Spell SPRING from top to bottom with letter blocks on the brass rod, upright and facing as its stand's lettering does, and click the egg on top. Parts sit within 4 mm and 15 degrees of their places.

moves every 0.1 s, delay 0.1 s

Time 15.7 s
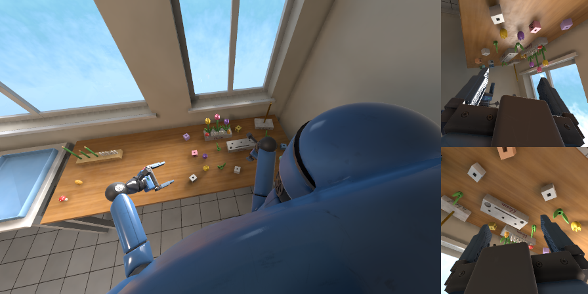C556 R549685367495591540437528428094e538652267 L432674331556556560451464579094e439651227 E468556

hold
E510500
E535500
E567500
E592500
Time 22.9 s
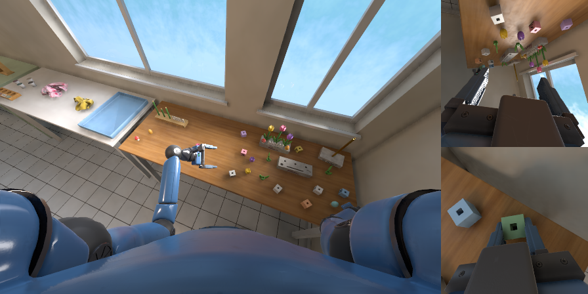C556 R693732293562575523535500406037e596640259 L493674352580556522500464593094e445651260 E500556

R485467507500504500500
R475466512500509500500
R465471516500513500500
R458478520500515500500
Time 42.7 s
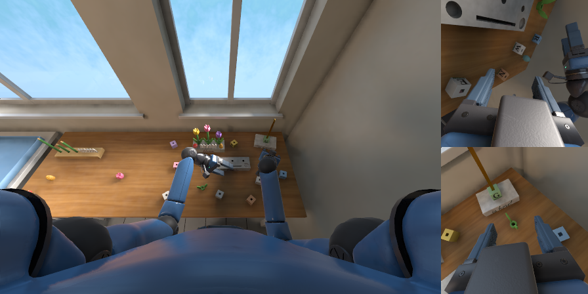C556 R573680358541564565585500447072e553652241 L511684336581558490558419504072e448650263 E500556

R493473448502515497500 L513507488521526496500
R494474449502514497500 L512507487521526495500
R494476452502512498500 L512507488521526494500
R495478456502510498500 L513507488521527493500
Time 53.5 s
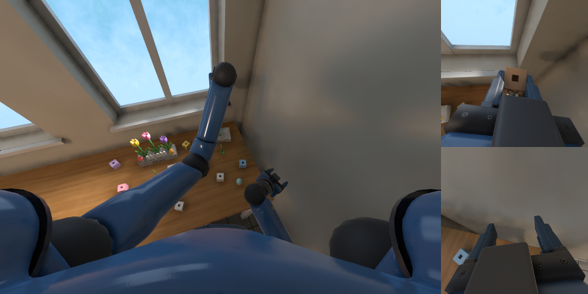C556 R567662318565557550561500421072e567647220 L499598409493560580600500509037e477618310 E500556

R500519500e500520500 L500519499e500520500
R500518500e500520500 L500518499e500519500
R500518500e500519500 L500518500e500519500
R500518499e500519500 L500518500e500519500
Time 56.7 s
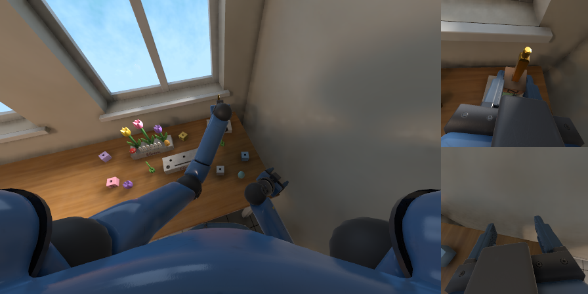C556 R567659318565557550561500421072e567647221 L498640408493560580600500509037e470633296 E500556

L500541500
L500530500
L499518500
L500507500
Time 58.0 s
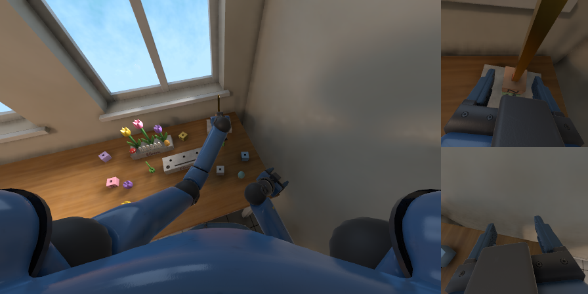C556 R567660318565557550561500421072e567647220 L498656408493561579600500509072e467636292 E500556

L500498498
L500492487501500500500
L498486474
L489486462500498500500
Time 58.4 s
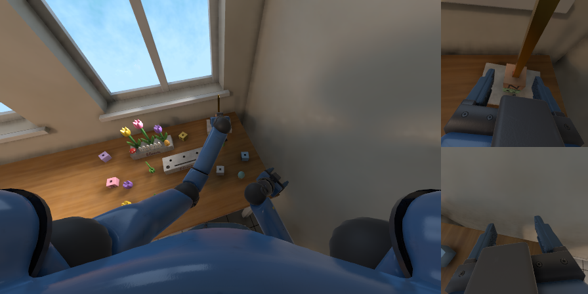C556 R567660317565557550561500421072e567647220 L498654404493560579600500509072e467638290 E500556

L479490455500495500500
L470497452500494500500
L463502452500493500500
L457504455501492501500
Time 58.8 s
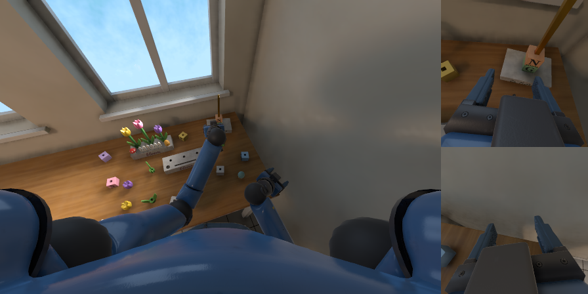C556 R567660318565557550561500421072e567647221 L487651385488560579599500515072e461645276 E500556

L454505458501491501500
L450504462500491500500
L447501467500491500500
L444499472500490500500
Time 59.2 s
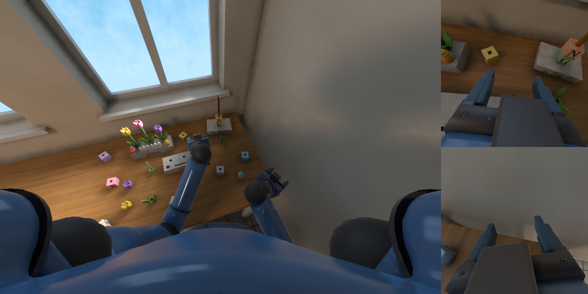C556 R567660318565557550561500421072e567647221 L469652369479559578597500526072e451651258 E500556

L442498475500490501500
L441497477500490501500
L440496480500490501500
L439494482500490500500
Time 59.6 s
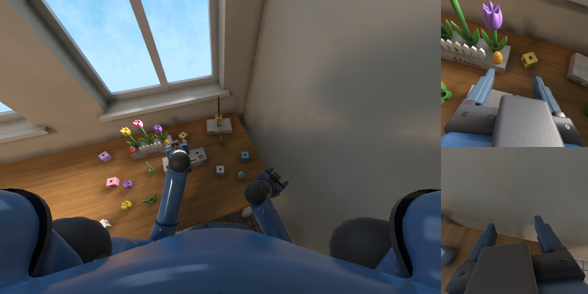C556 R567660318565557550561500421072e567647221 L441651356467559574591500541072e445652245 E500556

L439494484501490500500
L439494485501489501500
L438494486500489501500
L438495488500490501500
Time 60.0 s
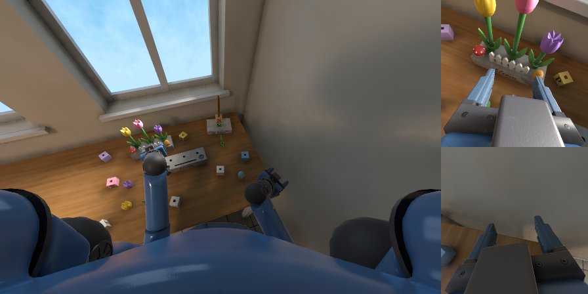C556 R567660318565557550561500421072e567647221 L414648350456559568584500554072e445652239 E500556

L438496489500491501500
L437499490500491500500
L437502492500490500500
L437505494501491501500
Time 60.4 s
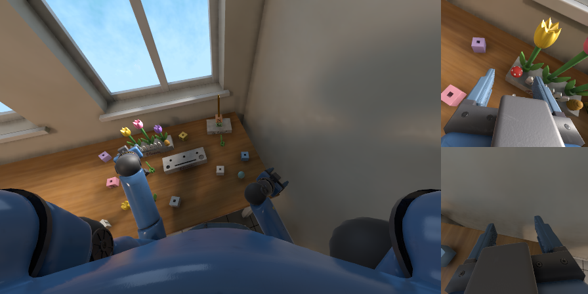C556 R567660318565557550561500421072e567647221 L386647345447559562576500565072e446652244 E500556

L439509496501492501500
L443514500500492501500
L449517503500493501500
L459517504500495500500
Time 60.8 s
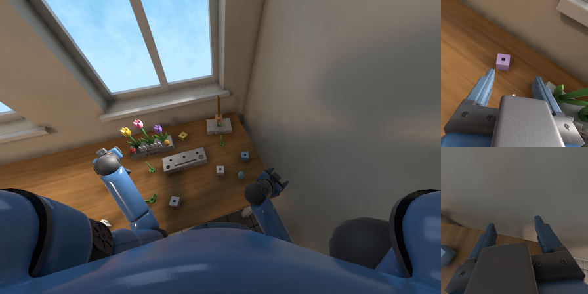C556 R567660318565557550561500421072e567647221 L361652345440558555568500574072e441651253 E500556

L471515505500496500500
L484508503
L495502501
hold
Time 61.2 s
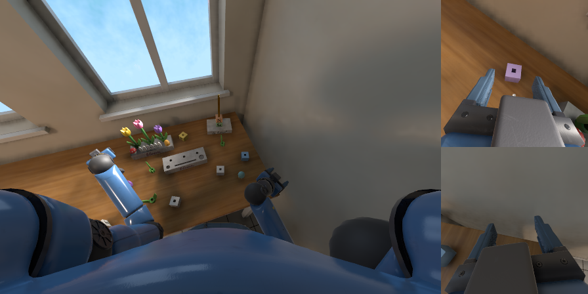C556 R567660318565557550561500421072e567647220 L350657346437558553564500576072e436651258 E500556

hold
L495510505
L489520510
L485524512
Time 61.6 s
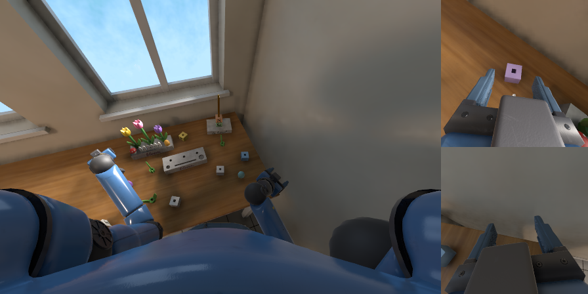C556 R567660318565557550561500421072e567647221 L349660348437558553564500576072e435650258 E500556

L484525513
L487523511
L491517508
L495509504
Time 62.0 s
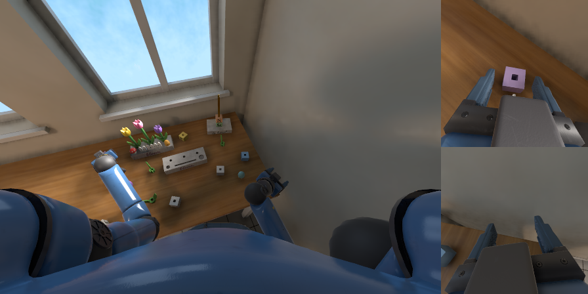C556 R567660318565557550561500421072e567647220 L343671353437558553564500577072e431649262 E500556

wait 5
L500499500
hold
hold
hold
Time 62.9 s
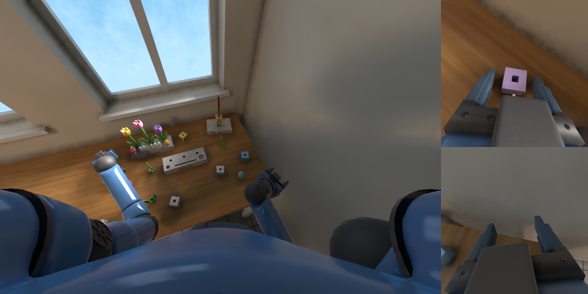C556 R567660318565557550561500421072e567647221 L342672354437558553564500577072e430649263 E500556

L500499500500500500460
L500500500500500500460
L500500500500500500460
hold
L500499500500500500467
hold
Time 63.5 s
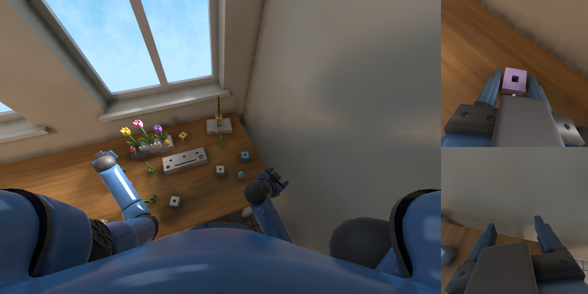C556 R567660318565557550561500421072e567647221 L342672354437558553564500577043e430649263 E500556

hold
hold
hold
hold
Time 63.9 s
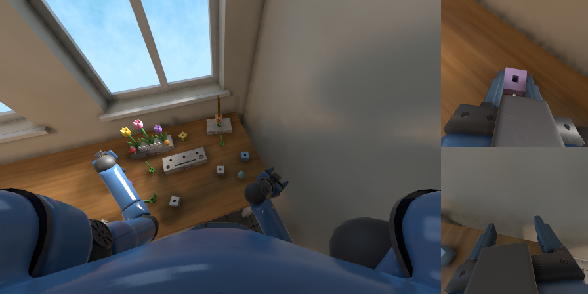C556 R567660318565557550561500421072e567647221 L342672354437558553564500577038e430649263 E500556

L499493500
L499481500
L498474500500505500500
L497475500500513500500
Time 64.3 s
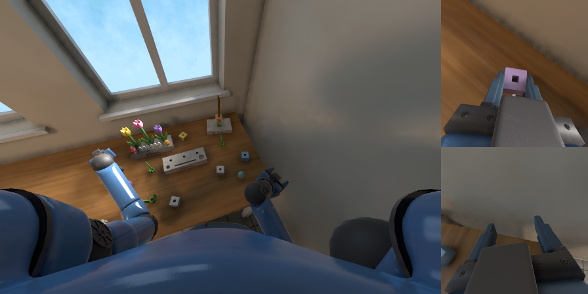C556 R567660318565557550561500421072e567647221 L341667354438557553565500576037e430649264 E500556

L496480500500519500500
L494485500500522500500
L493490500500524500500
L492495499500525500500
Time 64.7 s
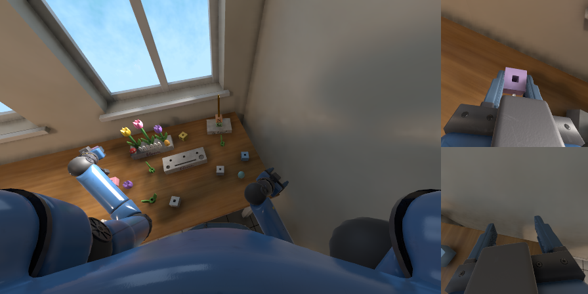C556 R567660318565557550561500421072e567647221 L339659354456558569584500553037e425648264 E500556

L492497498500525500500
L493499496500524500500
L494501495500524500500
L494503494500525500500
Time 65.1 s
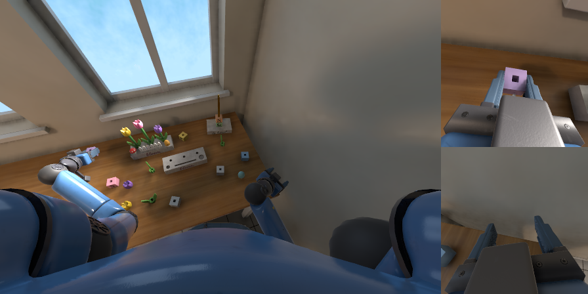C556 R567660318565557550561500421072e567647221 L336658352485558580598500519037e413644266 E500556

L495506494500525500500
L497509493500524500500
L498513493500523500500
L498518494500521500500
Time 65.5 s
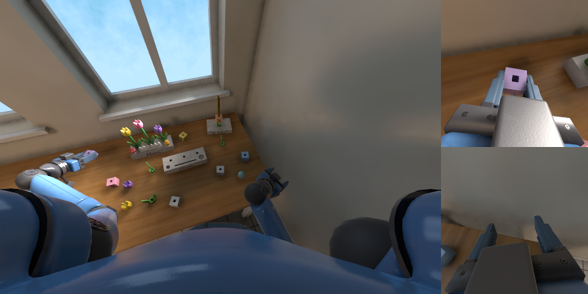C556 R567660318565557550561500421072e567647221 L334661350516557581598500481037e399636268 E500556

L499522496500515500500
L500524497
L500520498
L500509500
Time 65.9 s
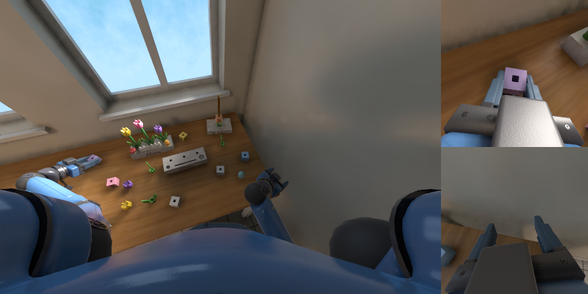C556 R567660318565557550561500421072e567647220 L334671348530557577593500463037e388627271 E500556

hold
hold
hold
L500500500500500500535
hold
